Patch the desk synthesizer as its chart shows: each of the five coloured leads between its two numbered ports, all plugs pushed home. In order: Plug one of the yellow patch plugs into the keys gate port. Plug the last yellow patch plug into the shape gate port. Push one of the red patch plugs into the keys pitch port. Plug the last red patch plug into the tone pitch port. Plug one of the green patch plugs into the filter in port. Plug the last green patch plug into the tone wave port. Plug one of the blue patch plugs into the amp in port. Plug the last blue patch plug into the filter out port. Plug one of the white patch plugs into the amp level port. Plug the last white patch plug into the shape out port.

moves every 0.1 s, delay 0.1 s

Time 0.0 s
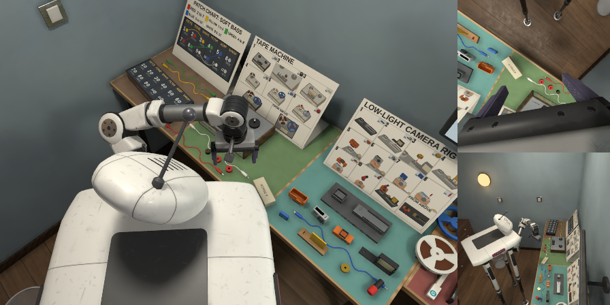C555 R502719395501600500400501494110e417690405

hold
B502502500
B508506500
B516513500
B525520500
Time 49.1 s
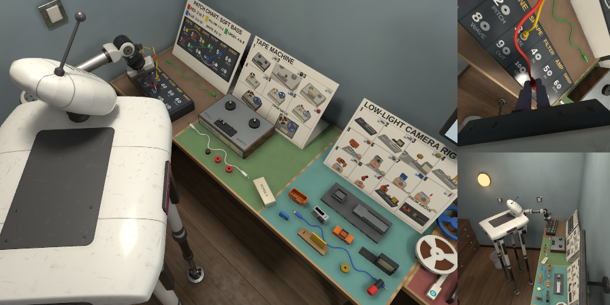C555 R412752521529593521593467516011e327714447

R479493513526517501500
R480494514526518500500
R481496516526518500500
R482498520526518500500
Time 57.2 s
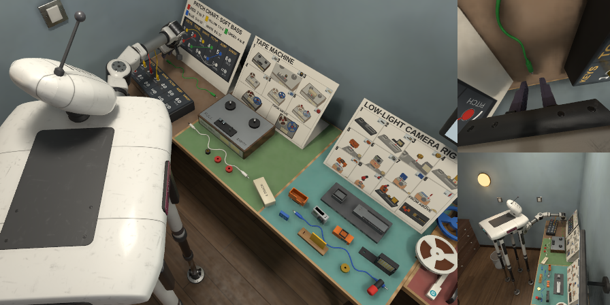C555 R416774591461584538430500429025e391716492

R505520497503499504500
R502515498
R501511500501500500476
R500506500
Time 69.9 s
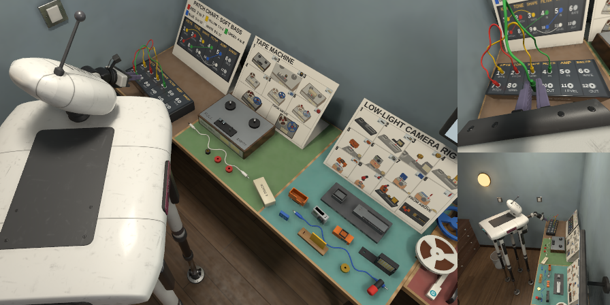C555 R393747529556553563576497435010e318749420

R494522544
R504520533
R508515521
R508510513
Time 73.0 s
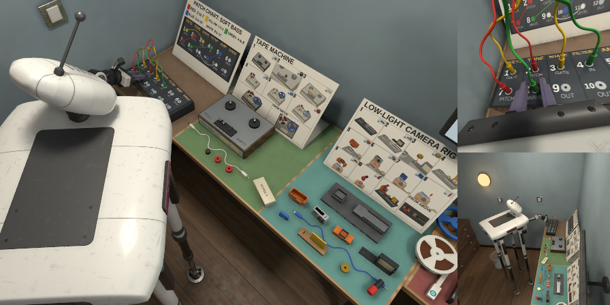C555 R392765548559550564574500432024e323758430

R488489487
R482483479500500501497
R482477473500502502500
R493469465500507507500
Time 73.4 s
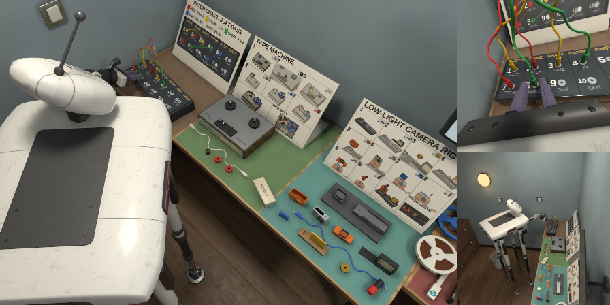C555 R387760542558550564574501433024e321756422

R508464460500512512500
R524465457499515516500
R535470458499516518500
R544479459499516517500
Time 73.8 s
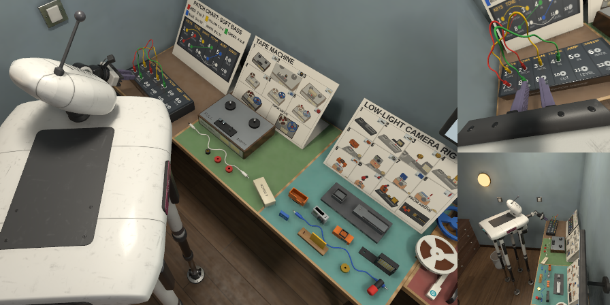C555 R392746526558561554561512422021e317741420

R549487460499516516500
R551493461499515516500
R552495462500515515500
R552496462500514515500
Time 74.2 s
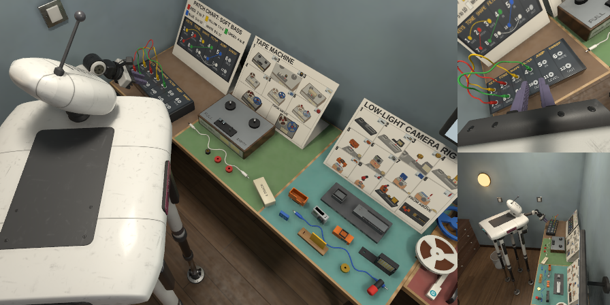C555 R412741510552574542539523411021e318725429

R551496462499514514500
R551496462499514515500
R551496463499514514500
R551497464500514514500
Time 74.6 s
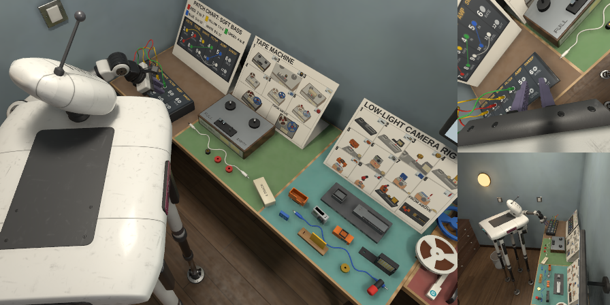C555 R433739495543585532515528405021e328706444

R550497463500513514500e547465549
R550498463500513514500e557478557
R550499463499513514500e568495565
R550500464499513513500e577500561
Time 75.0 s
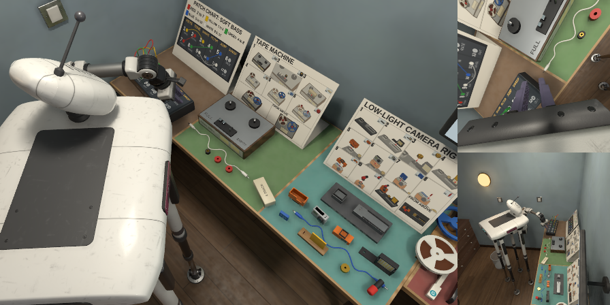C555 R454738480530592525492528404021e350696467

R550501463500512513500e585501553
R550502463500512513500e591500541
R551504462500512513500e590491526
R550505462500512512500e588490514
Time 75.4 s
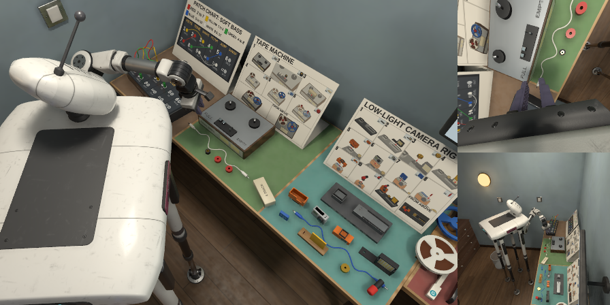C555 R475739465516597520471524407021e386695485

R550506462500512512500e589496507
R549507462500511511500e586499498
R550508462500511511500e582496488
R549508462500511511500
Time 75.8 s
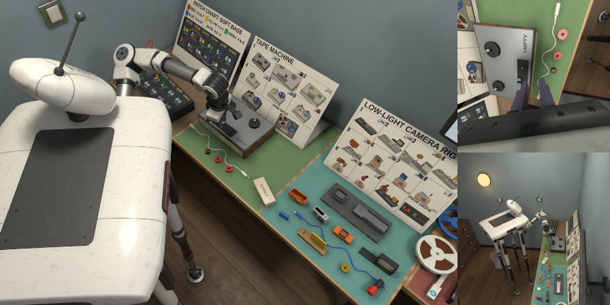C555 R495741449502598518453517413021e421693484

R549509462500511511500
R548512462500510510500
R547515462500510510500
R545521463499509509500
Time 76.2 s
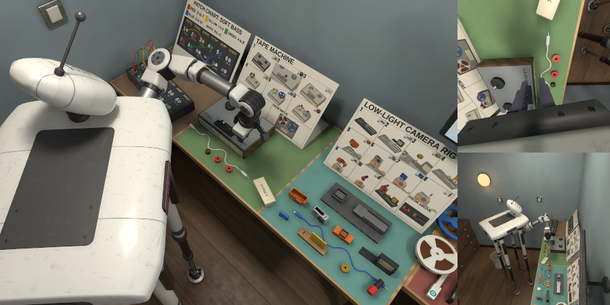C555 R515745434489598518439508421021e451694473

R542526464499507507500e553514464
R535527470500505504500e541513468
R526524476500504502500
R518519484500502501500
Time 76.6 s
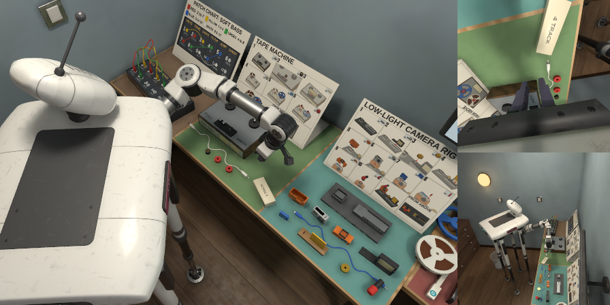C555 R531755420481596519431501427021e469700460

R512513490500501500500
R506507495
hold
hold
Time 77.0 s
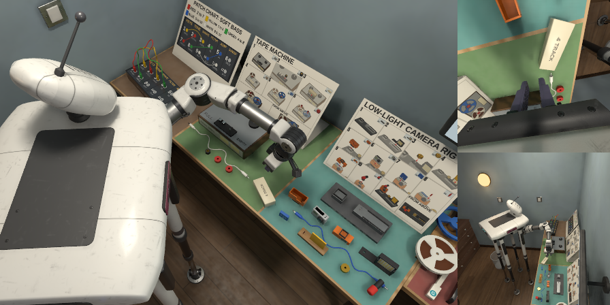C555 R535760416480596520430500428021e473702457

hold
hold
B499499500
B493495500
B481489500
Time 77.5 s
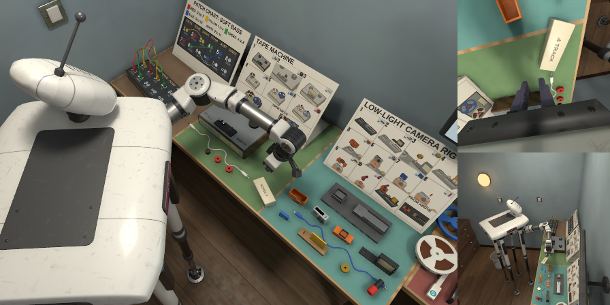C555 R535760416481596519430500428021e473702456

B467481500
B456474500
B449469500
R500501500500500501500 B447468500
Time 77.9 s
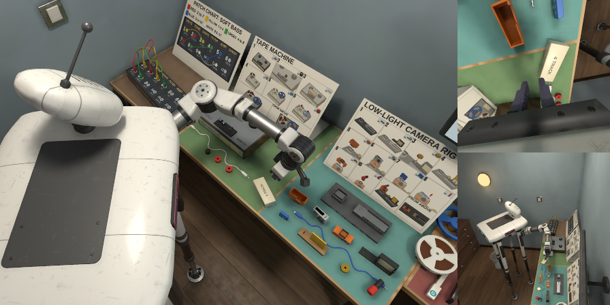C555 R544760403481596519430500428021e483702441

B448469500
R500500500 B454473500
B464478501
B477486501
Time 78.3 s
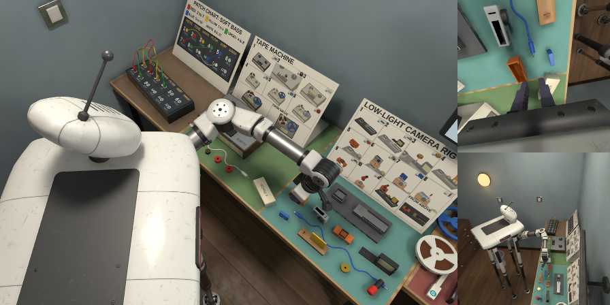C555 R558760383480596520430500428021e496702422

B490494500
hold
hold
hold
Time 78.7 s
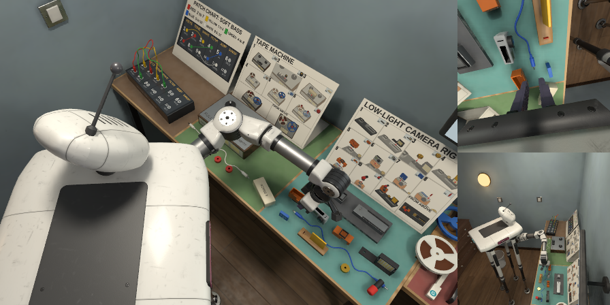C555 R560760379480596519430500428021e498702420

hold
hold
hold
R501504497505495505500
R502510493510491510500
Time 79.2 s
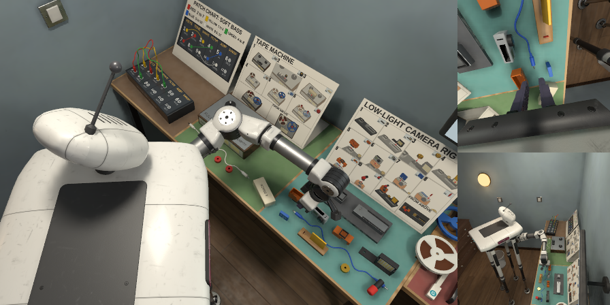C555 R560760380479596520430500428021e499702418

R502523493508493508500
R501534497
R499537501
R500532500500500500500
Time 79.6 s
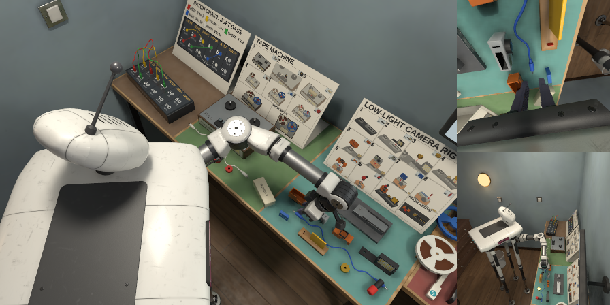C555 R561770378469592526437500423021e505709413

R500525500
R500519500
R500513500
R500508500500500500479
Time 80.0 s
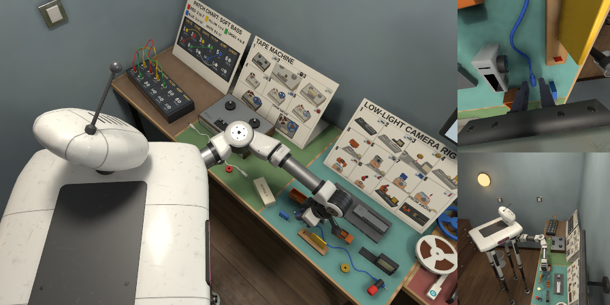C555 R561780378469591526437500423021e506713413

R500504500
hold
hold
hold
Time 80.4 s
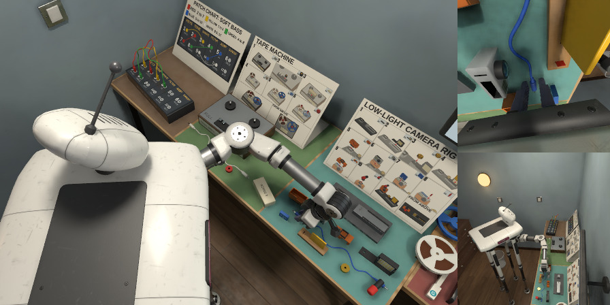C555 R561781378469591526437500423021e506713413

hold
hold
hold
R500499500
R501489500498500498500
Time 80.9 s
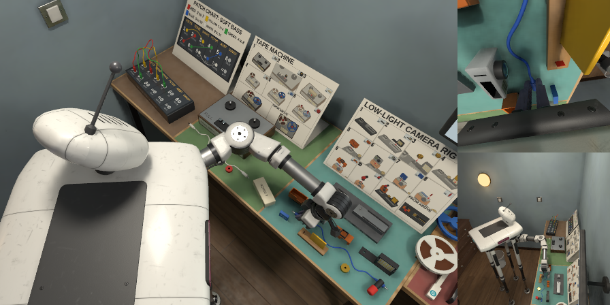C555 R561781377468591526437500422010e506713413

R501475500496501495500
R502457499493501492500
R502444497491502490500
R504436496490502489500
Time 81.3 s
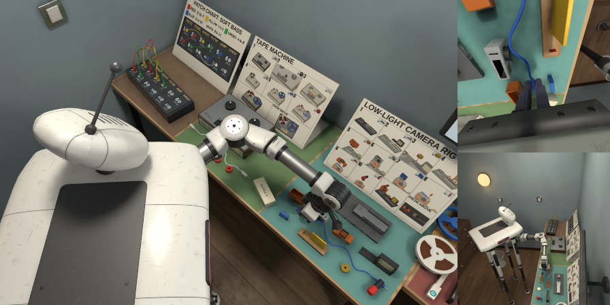C555 R562766377479596518436500424010e500705418

R504434494489502488500
R505434493488502487500
R506435493487502486500
R506439493487502486500
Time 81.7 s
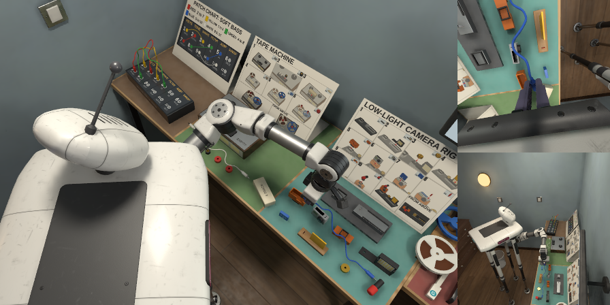C555 R563739374497600502433500426010e491695423

R505445494488501487500
R503453497490500489500
R500460501491500491500e488499510
R495467505492500492500e490508514
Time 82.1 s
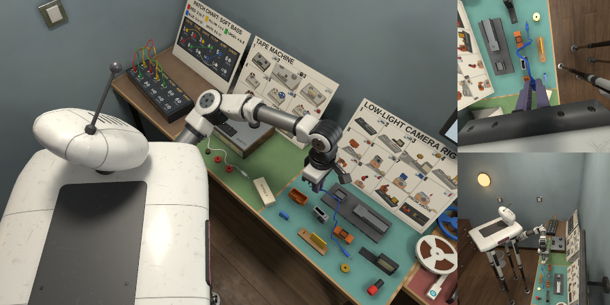C555 R564718373514598488432500426010e485691427

R491473510493500493500e487510517
R487477514494500493500
R483478518495500494500
R478474523495499496500
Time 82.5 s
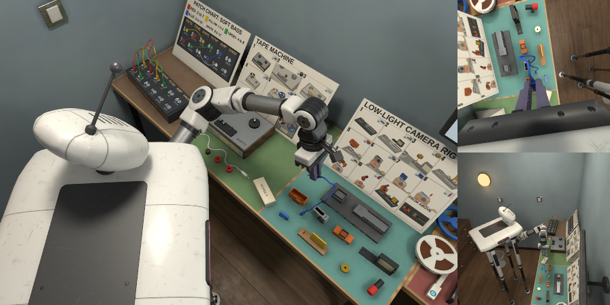C555 R559708379524595479433501426010e477693434

R473471528496498497500
R467470533497497497500
R461473537
R455479539499499500500
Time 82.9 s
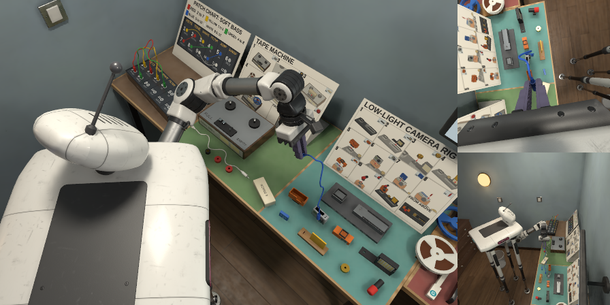C555 R546696391529593476435500424010e463692442

R451486540e452502518
R447492540e449507518
R445496540e450513517
R443499539e447514514
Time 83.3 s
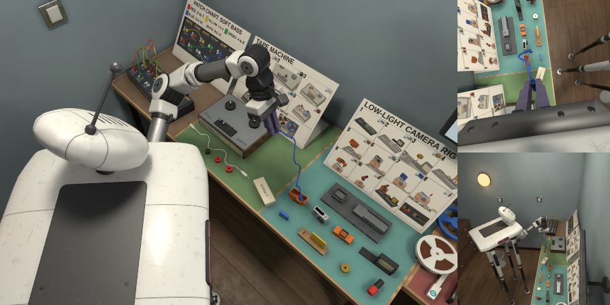C555 R525692407529592476435500424010e443695449

R441500538500500501500e437507507
R439501537e428500499
R439502537e428501494
R439504537e430502488
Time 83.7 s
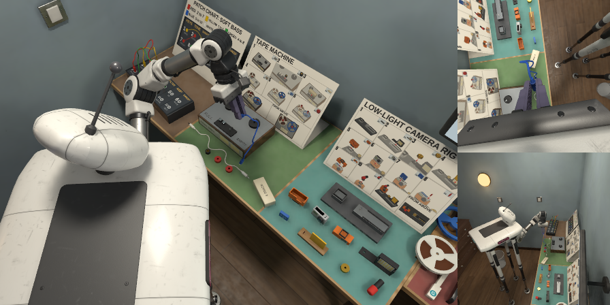C555 R500692422529593476435501424010e416697449

R440507537e432502482
R440509538e436501477
R441509538e441500473
R444511540499499501500e447499470
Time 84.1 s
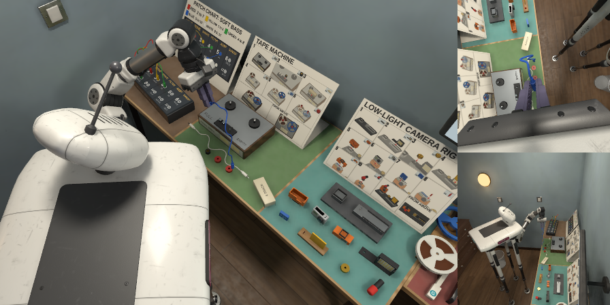C555 R476695437529593476435501424010e389698440

R447513540499498501500e454498469
R452515541499497500500e465502475
R457517540499497499500e472502478
R463519537499496498500e477506483
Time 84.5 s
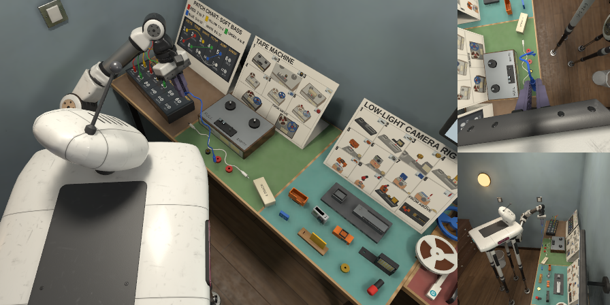C555 R456701454531592475438500422010e374699430

R469520533498493497500e479503482
R474521529497489495500e480507483
R477522527497484494500
R479524526496479492500
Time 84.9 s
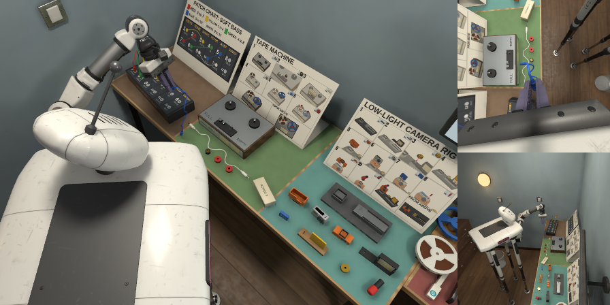C555 R444710466540589477450500414010e366702423

R479525528496475490500
R480526531496473488500
R480527534497471486500
R481528537498470484500
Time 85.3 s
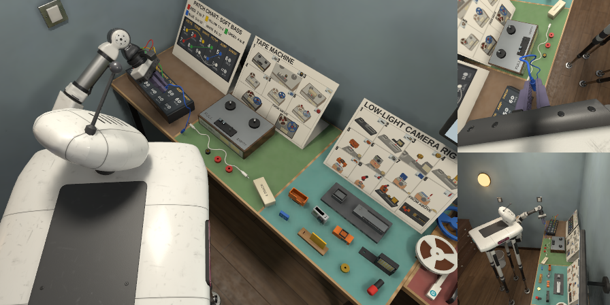C555 R436720478560579491485500401010e356714416

R480529539500470483500
R482529541502471483500
R484530542504471483500
R487531543505470483500
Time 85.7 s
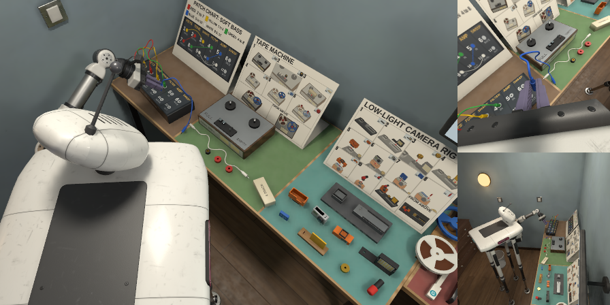C555 R428732495575563520526500403010e350731407

R490533543507470484500e492537478
R495534541508472486500
R501533537508475489500
R509532531506481492500
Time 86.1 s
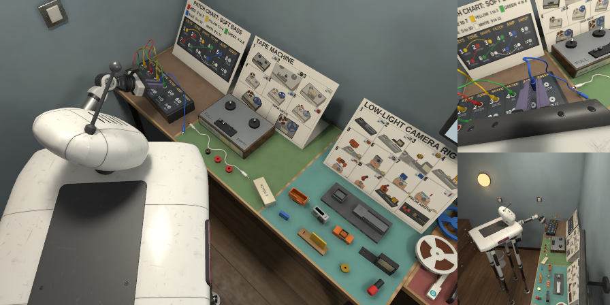C555 R425746512571544554561500421010e348745400

R514530526504487496500
R515525519502493498500
R513518513
R508510507
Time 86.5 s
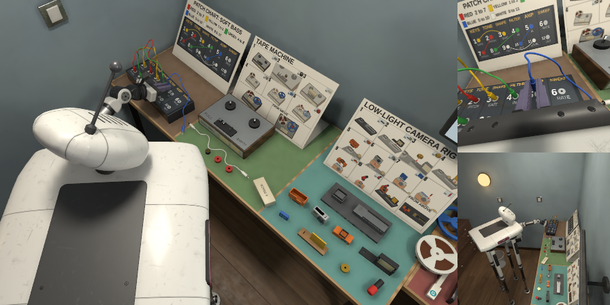C555 R430757520566539564570499429010e350748403

hold
hold
hold
hold
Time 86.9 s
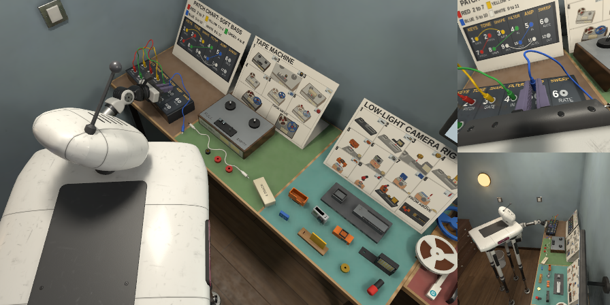C555 R431758521566539564570500429010e350748404

hold
R500499501
hold
hold
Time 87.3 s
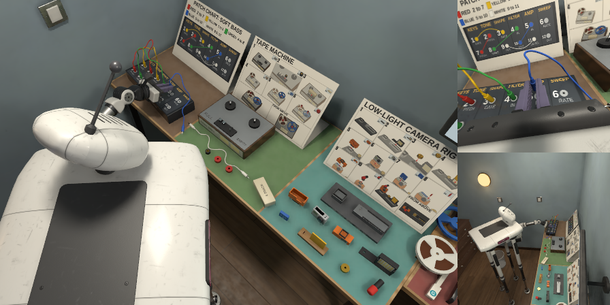C555 R431757521566540564570500429010e350748404

hold
R500506500500500501500
R499511499
R499512499
R500508500
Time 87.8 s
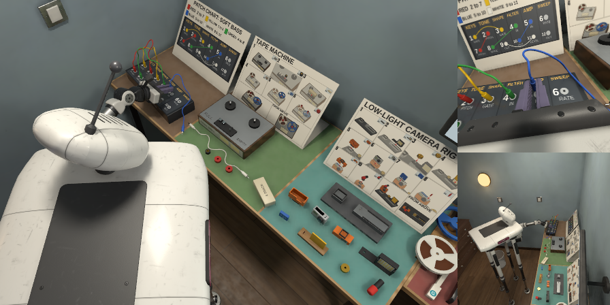C555 R430761521565540564570500429010e350749404

R501507500
R500509500
R500517500
R500522500
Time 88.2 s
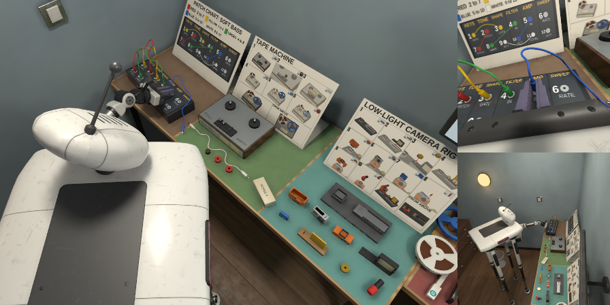C555 R430763521565539565570501429010e351752403

R500519500
hold
hold
R500508501
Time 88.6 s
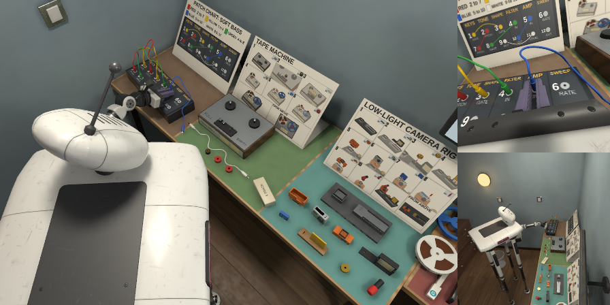C555 R430765521566537566570501429010e351754402

R500503500496500503514
R500502500
hold
hold
